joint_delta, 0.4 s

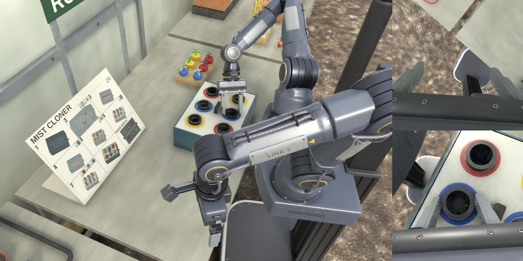R joints 79 48 67 131 -45 50 -84, 274 -200 128, -14 54 -83, 97 25 1, 57. L joints 4 -4 -19 106 -21 71 4, 320 400 325, 0 0 -100, 35 -94 0, 110. Torso joints 583. Base. Camera 312 792 1025, 7 -69 -72, -99 -13 3

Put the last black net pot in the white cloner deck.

R500501498498499501499510 B500500500
